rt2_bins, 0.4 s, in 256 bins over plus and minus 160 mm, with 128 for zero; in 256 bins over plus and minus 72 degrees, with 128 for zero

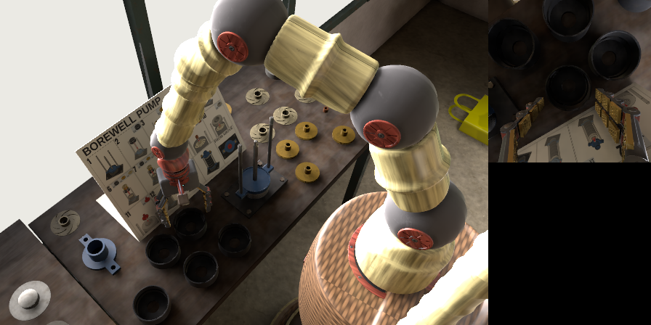R 535 70 37, -7 4 -100, 62 78 -1, 100. Base. Camera 82 470 1060, 33 -49 -81, -84 -55 -1

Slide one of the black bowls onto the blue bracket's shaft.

0 128 128 128 128 128 128 139 128 128 128
